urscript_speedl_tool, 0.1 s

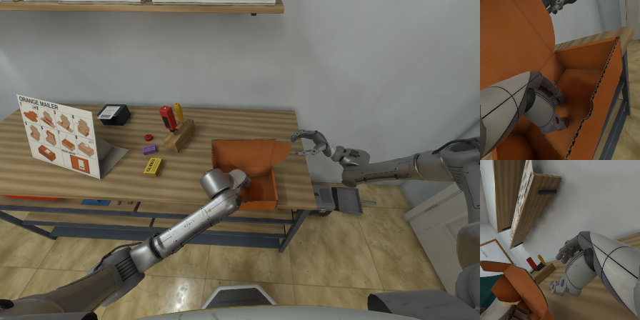R 232 540 536, -98 17 -9, -14 -31 94, 49, tips 13 18 134, 25 84 135, 7 84 136, -11 84 132. L 2 684 406, 3 100 5, -56 6 -83, 34, tips 15 -26 134, 25 -75 135, 7 -76 135, -11 -77 131. Base. Head -3 50. Camera 1504, 0 77 64, 100 0 0

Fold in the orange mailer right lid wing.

speedl(in_tool([-0.028, 0.039, 0.013, 0.18, 0.12, 0.66]), a=5) # right
rq_move(133) # right
set_thumb([0.000, 0.000, 0.000]) # right
set_index([0.000, 0.000, 0.000]) # right
set_middle([0.000, 0.000, 0.000]) # right
set_ring([0.000, 0.000, 0.000]) # right
speedl(in_tool([0.000, 0.000, 0.000, 0.00, 0.00, 0.00]), a=5) # left
rq_move(158) # left
set_thumb([0.000, 0.000, 0.000]) # left
set_index([0.000, 0.000, 0.000]) # left
set_middle([0.000, 0.000, 0.000]) # left
set_ring([0.000, 0.000, 0.000]) # left
set_base([0.000, 0.000, 0.00])
set_head([0.00, 0.00])
